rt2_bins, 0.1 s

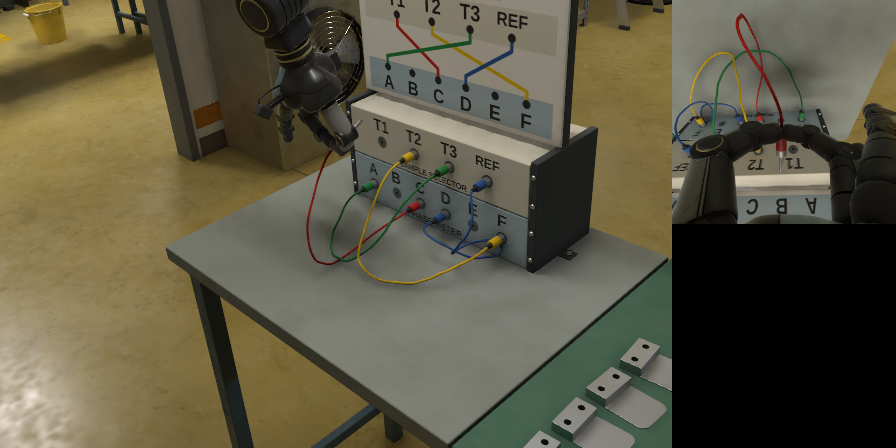R 780 18 183, 28 2 -96, -1 100 1, 0, tips 0 -15 158, 30 108 169, 0 6 161, -30 109 169. Camera 190 -979 735, 43 74 -52, 83 -55 -10

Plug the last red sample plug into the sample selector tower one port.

0 136 133 120 128 127 137 254 128 129 128 128 127 129 128 127 127 128 127 128
